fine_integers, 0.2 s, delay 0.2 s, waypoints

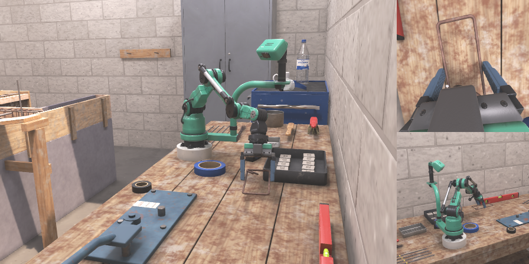R 386 311 74, 42 5 -91, 10 -99 0, 72. Camera 1389 452 446, -93 -29 -23, -29 96 -2
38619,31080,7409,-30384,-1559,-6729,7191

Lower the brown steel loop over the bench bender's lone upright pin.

47206,19789,7387,-29943,-3924,-6606,6192
